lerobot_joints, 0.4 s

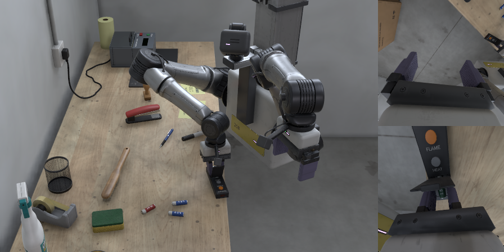R joints 117 3 -101 125 -75 65 44, 279 77 38, 3 7 -100, 95 -30 0, 26. L joints 153 -3 108 72 27 101 -71, 364 526 406, 0 0 -100, -11 -99 0, 94. Torso joints 200. Camera 1022 1184 1106, -42 -72 -56, -86 50 0
{"right_j1.pos": 117.2, "right_j2.pos": 3.3, "right_j3.pos": -100.9, "right_j4.pos": 124.8, "right_j5.pos": -75.1, "right_j6.pos": 64.8, "right_j7.pos": 44.0, "right_grip.pos": 28, "left_j1.pos": 153.5, "left_j2.pos": -2.6, "left_j3.pos": 107.8, "left_j4.pos": 71.6, "left_j5.pos": 26.6, "left_j6.pos": 100.8, "left_j7.pos": -71.0, "left_grip.pos": 100, "t1.pos": 199.7}

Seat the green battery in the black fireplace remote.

{"right_j1.pos": 117.0, "right_j2.pos": 11.7, "right_j3.pos": -99.9, "right_j4.pos": 132.6, "right_j5.pos": -89.6, "right_j6.pos": 55.9, "right_j7.pos": 50.9, "right_grip.pos": 28, "left_j1.pos": 153.5, "left_j2.pos": -2.6, "left_j3.pos": 107.8, "left_j4.pos": 71.5, "left_j5.pos": 26.6, "left_j6.pos": 100.9, "left_j7.pos": -71.0, "left_grip.pos": 100, "t1.pos": 199.7}
